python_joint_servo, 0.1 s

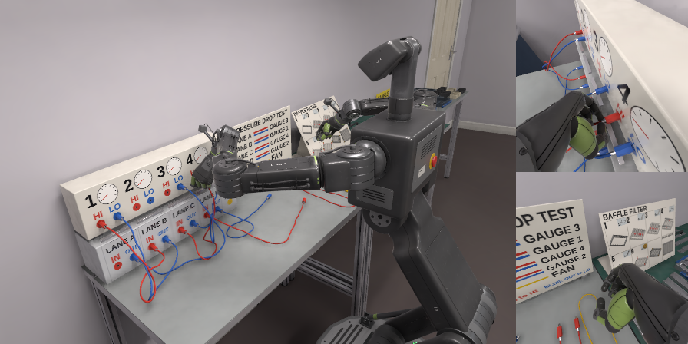R joints 85 79 -87 125 50 -62 114, 492 -304 188, 35 47 -81, 71 -69 -9, 4, tips 17 33 107, 18 61 108, 6 43 74, -10 40 66, -22 39 59. L joints 85 41 -83 88 53 -95 147, 617 272 174, 47 -23 -85, 1 -97 26, 0, tips 17 -39 105, 19 -55 109, 7 -45 63, -10 -43 56, -22 -42 51. Torso joints 423. Base. Camera -333 972 738, 62 -66 -42, -74 -66 -6
right.servo_j([1.479, 1.381, -1.514, 2.184, 0.874, -1.080, 1.987])
right.gripper.move(0.004)
right.move_thumb(0.017, 0.033, 0.107)
right.move_index(0.018, 0.061, 0.108)
right.move_middle(0.006, 0.043, 0.074)
right.move_ring(-0.010, 0.040, 0.066)
right.move_little(-0.022, 0.039, 0.059)
left.servo_j([1.489, 0.714, -1.447, 1.529, 0.923, -1.656, 2.566])
left.gripper.move(0.000)
left.move_thumb(0.017, -0.039, 0.105)
left.move_index(0.019, -0.055, 0.109)
left.move_middle(0.007, -0.045, 0.063)
left.move_ring(-0.010, -0.043, 0.056)
left.move_little(-0.022, -0.042, 0.051)
torso.move(0.423)
base.move(0.000, 0.000, 0.000)

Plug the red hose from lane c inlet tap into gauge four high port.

right.servo_j([1.479, 1.382, -1.514, 2.185, 0.874, -1.079, 1.987])
right.move_middle(0.006, 0.043, 0.075)
right.move_little(-0.021, 0.039, 0.059)
left.servo_j([1.490, 0.716, -1.447, 1.535, 0.923, -1.659, 2.569])
left.move_thumb(0.018, -0.040, 0.104)
left.move_index(0.020, -0.053, 0.105)
left.move_middle(0.007, -0.044, 0.067)
left.move_ring(-0.010, -0.042, 0.059)
left.move_little(-0.021, -0.040, 0.054)
